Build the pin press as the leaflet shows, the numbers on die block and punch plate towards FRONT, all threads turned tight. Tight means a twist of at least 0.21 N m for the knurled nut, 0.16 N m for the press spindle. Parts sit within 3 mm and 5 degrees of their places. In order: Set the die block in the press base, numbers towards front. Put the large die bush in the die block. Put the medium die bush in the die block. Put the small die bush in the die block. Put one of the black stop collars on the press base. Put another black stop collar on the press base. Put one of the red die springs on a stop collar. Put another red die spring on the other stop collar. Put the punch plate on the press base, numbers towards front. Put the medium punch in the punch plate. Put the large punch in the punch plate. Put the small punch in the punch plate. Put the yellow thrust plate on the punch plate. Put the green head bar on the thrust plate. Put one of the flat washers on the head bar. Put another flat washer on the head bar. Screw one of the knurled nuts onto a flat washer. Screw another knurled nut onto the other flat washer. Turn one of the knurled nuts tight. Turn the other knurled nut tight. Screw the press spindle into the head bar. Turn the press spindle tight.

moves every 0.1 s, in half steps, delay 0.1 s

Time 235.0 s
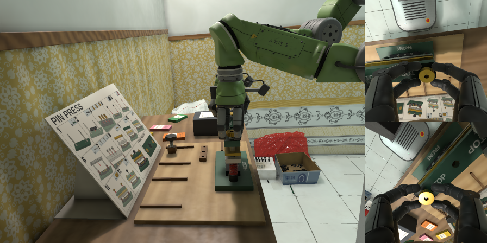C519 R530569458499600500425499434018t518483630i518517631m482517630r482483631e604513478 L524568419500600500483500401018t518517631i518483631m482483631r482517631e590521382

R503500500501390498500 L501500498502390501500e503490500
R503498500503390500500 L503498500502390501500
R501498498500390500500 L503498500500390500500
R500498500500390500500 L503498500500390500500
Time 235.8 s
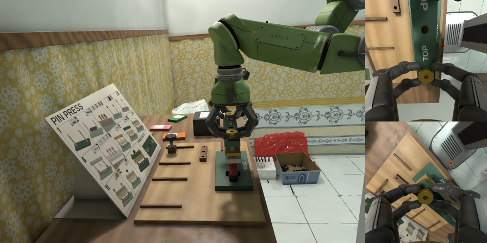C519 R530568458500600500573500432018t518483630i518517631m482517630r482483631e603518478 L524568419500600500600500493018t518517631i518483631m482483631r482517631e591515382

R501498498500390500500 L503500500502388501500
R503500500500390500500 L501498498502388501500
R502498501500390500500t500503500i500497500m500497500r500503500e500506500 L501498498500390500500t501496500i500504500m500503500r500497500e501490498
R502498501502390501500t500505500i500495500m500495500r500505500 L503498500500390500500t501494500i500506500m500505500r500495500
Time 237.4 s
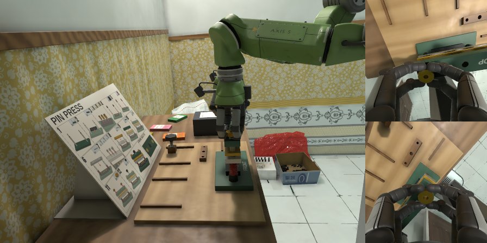C519 R530569458500600500591500542002t518490629i518508629m482507628r482493629e603521478 L524569419500600500544500590000t519508629i518492630m482491629r482509629e592509382

R503500500500618500500t500501500i500499500m500501501r500499500 L502500501500620500500i500501500m500501500e496520502
R503500500500618500500t500501500 L503498502500620500500t500502501m500499500r500499500
R503500500500618500500i500500499 L503500502500620500500i500500499r500499500
R503500500500618500500t500500499i500500499 L502500501500620500500r500500499
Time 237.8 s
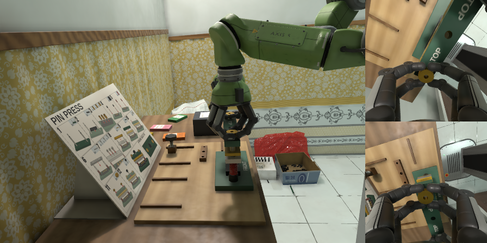C519 R530569458500600500590500456004t518489630i518509630m482508629r482491629e603518478 L524568419500600500597500523003t519510629i518491630m482490630r482510630e592513382

R503500500499618502500 L502500501499620502500e496520502
R504500501499618502500t500501499i500499500 L502500501499620502500i500502499m500502500r500498499
R504500501498618499500t500503499i500497499m500498499r500503499 L503500502498618499500t500498500i500504499m500503499r500496499
R504500501498618499500r500504499 L503498502498620499500t500497499i500505498m500504498r500495498
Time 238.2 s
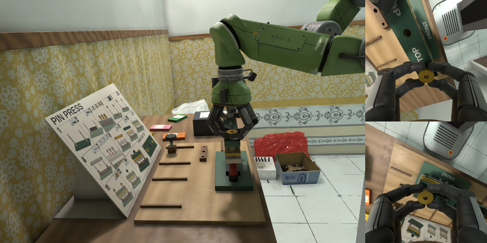C519 R529569458499600500522500402005t518488630i518509629m482508629r482491629e604514478 L524569419499600500579501439004t519511630i518491630m482490629r482511630e591517382

R504500501500618500500t500503499m500497498r500504498 L503500502500618500500
R506500499500618500500t500503499i500496499 L503500500500618500500t500499499i500503498m500502499
R506500499500618500500i500497499m500497499r500503499 L503498500500618500500i500502499m500501500r500496499
R506500499499618502500m500498499 L502498501500620500500i500501499r500497499
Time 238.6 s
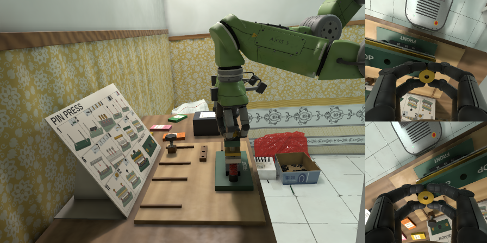C519 R529569459500600500438500422004t518489630i518509630m482508629r482492629e604510478 L524569419500600500502500400002t519510630i518492629m482492629r482511630e591520382

R504500498500618500500t500501500i500498499m500498500r500502500 L502500501500618500500m500500499
R504500498500618500500m500499500r500501500 L502500501500618500500t499500500i500501500m500500499r500498499
R504500498500618500500i500499500m500499500r500499500 L502498501499618502500m500499500
R504502498499616502500t500500501m500499500 L502498501499618502500m500501500
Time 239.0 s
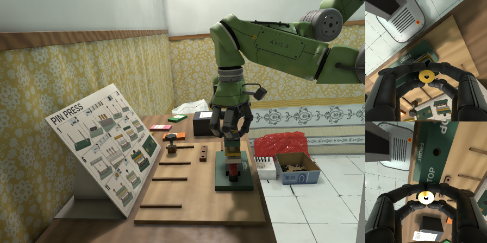C519 R529569459500600500400500499004t518490630i518510630m482509630r482492630e604506478 L525569419500600500423500436003t519510630i518491630m482491629r482511630e590523382

R504502498499616502500i500499500r500499500 L500500503498618499500t500499500i500502499r500497499
R504500498500618500500 L500500503498618499500t501498499m500502499
R504502498500618500500i500499500m500499500r500499501e500488500 L500498503500618500500i500503499e492526504
R503502500500618500500i500499500m500499500 L500500503500618500500t500499499
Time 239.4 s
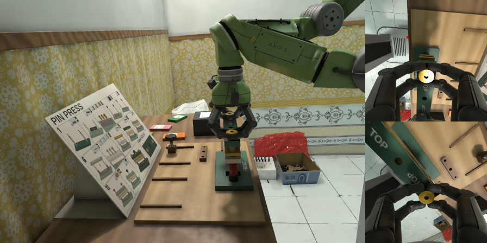C519 R530569458500600500436500577005t518489631i518510631m482510630r482491630e604501478 L524569419500600500402500519003t518510630i518491630m482491629r482510630e590526383

R503502500500618500500r500501500 L500500503500618500500t500501500i500500499m500499500r500500499
R503502500500610500500t500499500i500501500m500500499r500500499 L503498502500610500500t500505501i500496500m500496501r500504501
R503502500500568500500t500498500m500501500r500499500 L503500502500568500500t500507501i500493500m500493501r500507501
R503502500500524500500t500497500i500502500m500502500r500497500 L502500501500524500500t500506501i500493500m500493501
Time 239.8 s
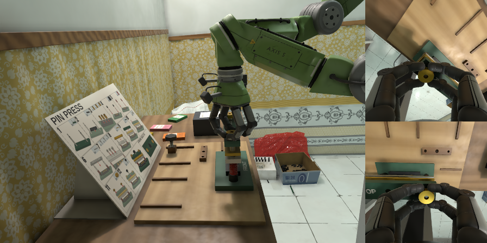C519 R529569458500600500517500599005t518489631i518510631m482510630r482491630e604501478 L524569419500600500451500587006t519511630i518489630m482489630r482511630e589530383

Rt500497500i500503500m500503500r500497500 Li500495501m500494501
Rt500495500i500507500m500506500r500493500 Lm500498500
Ri500507500m500506501r500493501 Li500499500
Ri500506500m500504501r500495501
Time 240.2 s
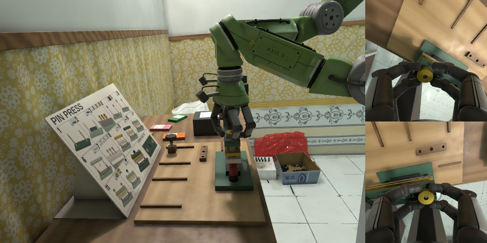C519 R530569459500600500528500596012t518485631i518513630m482513630r482488630e604501478 L524569419500600500461500592018t519517631i518483631m482482631r482517631e588530383

Ri500502500 Li500501500
Ri500499500 L504498498
hold
L503500500
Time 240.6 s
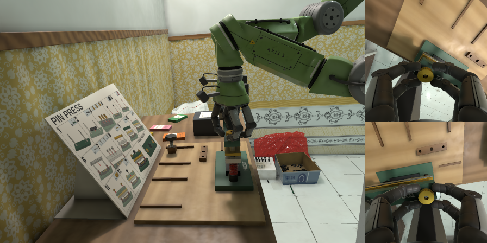C519 R530569458500600500527500596020t518482631i518518630m482517630r482483630e604501478 L524569419500600500460500592018t519517631i518483631m482483630r482517631e589530383

hold
hold
R503498500500454500500e502520501 L503498500500454500500
R503498500500408500500 L503498500500408500500
R503500500500392500500 L501500498500390500500
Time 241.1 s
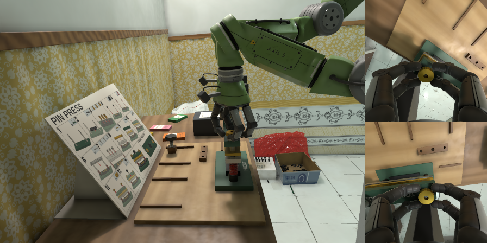C519 R530569458500600500514500599019t518482631i518517630m482517630r482483630e604503478 L525569419500600500448500586018t519517631i518483631m482483630r482517631e589529383

R503500500500390500500 L502500501500390500500
R501498498500388500500 L502498501500390500500
R500498500500388500500 L501498498499388502500
R502500501500390500500 L501498498499388502500
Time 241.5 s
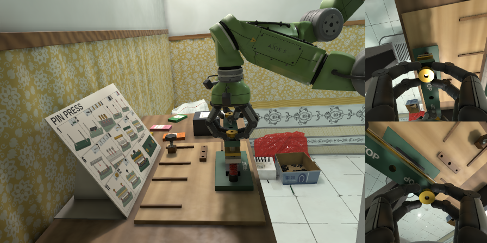C519 R530569458500600500436500577019t518482631i518517630m482517630r482483630e604506478 L525569419500600500402500520018t519517631i518483631m482483630r482517631e589526383

R503500500500390500500e502522501 L503500500500390500500
R501498498500390500500 L503500500502392501500
R503498500500390500500 L502498501502390501500e503490500
R503498500500390500500 L500498500500390500500
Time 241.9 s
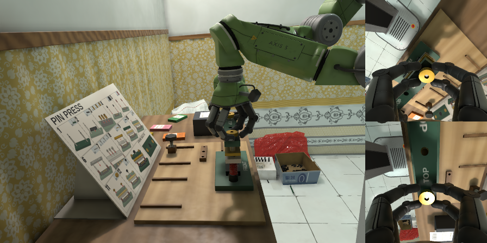C519 R530569458500600500400500505019t518482631i518517630m482517630r482483630e604510478 L525569419500600500420500440018t519517631i518483631m482483630r482517631e590523382

R502500501500390500500 L501500498500390500500
R500500500500390500500 L501500498500390500500
R503500500500390500500 L503500500502390501500
R503498500502388501500 L503498500502388501500e503488500
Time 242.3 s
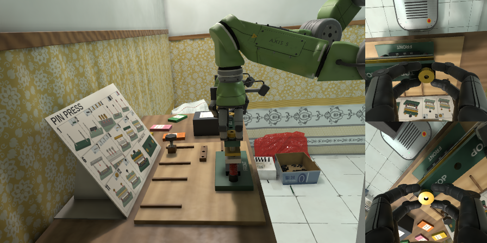C519 R530569458500600500429500429019t518482631i518517630m482517631r482483630e604513478 L524569419500600500490500401018t519517631i518483631m482483630r482517631e591520382

R503498500502390501500 L502498501500390500500
R501498498500390500500 L500498500500390500500
R500498500500390500500 L502498501500390500500
R502500501500390500500 L503500500500390500500
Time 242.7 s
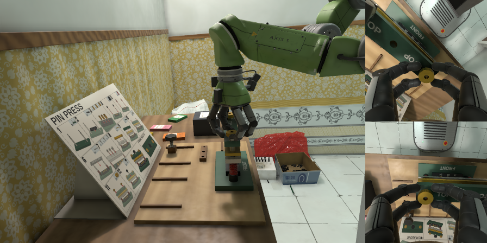C519 R530569458500600500505500400019t518482631i518517630m482517631r482483630e603517478 L524569419500600500567500426018t519517631i518483631m482483630r482517631e591516382

R503500500502390501500e500506500 L503500500500390500500e504490498
R503498500502388501500 L501498498502388501500
R503498500500390500500 L501498498500390503500
R500498500500390500500 L503500500499390502500
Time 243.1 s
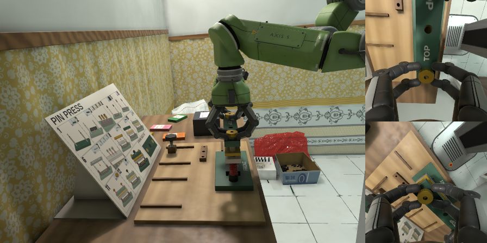C519 R530569458500600500578500437019t518482631i518517630m482517631r482483630e603519478 L524569419500600500600500501018t519517631i518483631m482483630r482517631e591513382

R502500501502390501500 L502500501500390500500
R503500500502390501500 L500498500500390500500
R503500500500390500500t500503500i500497500m500497500r500503500e500506500 L503498500500390500500t500497500i500503500m500503500r500497500e501490498
R501498498500390500500t500506500i500495500m500495500r500505500 L503498500502390501500t500495500i500505500m500505500r500495500
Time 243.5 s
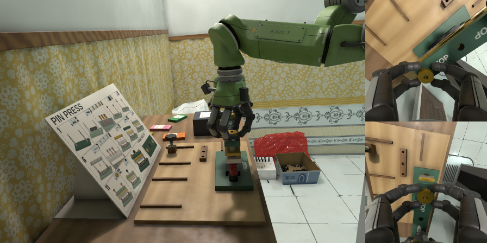C519 R530569458500600500599500515019t518482631i518517630m482517631r482483630e603522478 L524569419500600500567500574018t519517631i518483631m482483630r482517631e591509382

R503498500500398500500 L502498501502398501500i500505500r500495500
R503498500500436500500t500504500i500495500m500496500r500505500 L501500498500436500500t500496500i500504500m500505500r500495500
R503500500500476500500t500501498i500496498m500496498r500504498 L503500500500476500500t500500499i500502499m500502499r500498499
Rt500506495i500488493m500488493r500511493 Lt500497497i500508495m500508495r500493495
